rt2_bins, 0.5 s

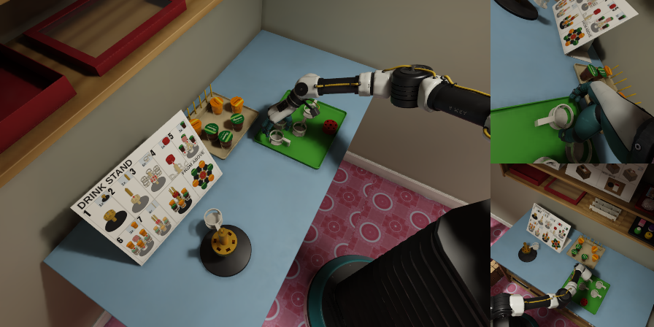R 302 -686 868, 0 0 -100, 100 4 0, 70, tips 15 5 124, 24 89 125, 6 90 125, -10 40 66, -22 39 59. Base. Camera 610 -32 1745, -14 -52 -84, -97 26 0

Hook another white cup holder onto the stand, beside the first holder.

0 128 127 110 128 128 128 118 128 133 128 128 122 128 128 122 128 128 128 128 128 128 128 128 128 128
